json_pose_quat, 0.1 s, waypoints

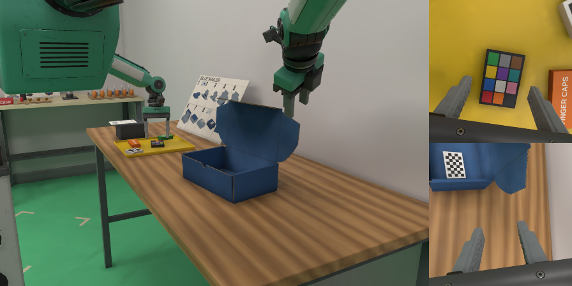R 511 -262 271, 43 43 -79, 87 4 49, 44. L 528 535 44, -9 -19 -98, -93 38 1, 74. Base. Camera -100 -846 392, 54 81 -25, 83 -55 0
{"right": {"position": [0.511, -0.262, 0.271], "rotation": [0.026, 0.616, 0.720, 0.320], "gripper": 0.044}, "left": {"position": [0.528, 0.535, 0.044], "rotation": [0.091, 0.554, -0.826, 0.056], "gripper": 0.074}, "base": [0.000, 0.000, 0.000]}

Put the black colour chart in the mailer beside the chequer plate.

{"right": {"rotation": [0.032, 0.615, 0.719, 0.321]}, "left": {"position": [0.525, 0.528, 0.022], "rotation": [0.086, 0.552, -0.827, 0.055]}}
